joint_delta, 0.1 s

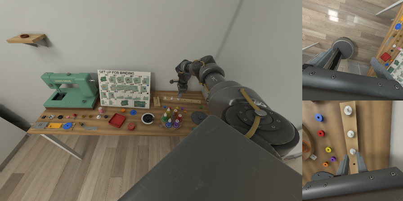R joints 76 52 -121 38 -54 26 -143, 494 -670 72, 0 0 -100, 77 -64 0, 22. L joints 151 40 -123 131 -68 40 -133, 379 280 482, 0 0 -100, 78 -62 0, 110. Torso joints 811. Base. Camera 112 -50 747, 53 -43 -73, -63 -78 0

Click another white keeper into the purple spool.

R493496500493506503501500 B500500500
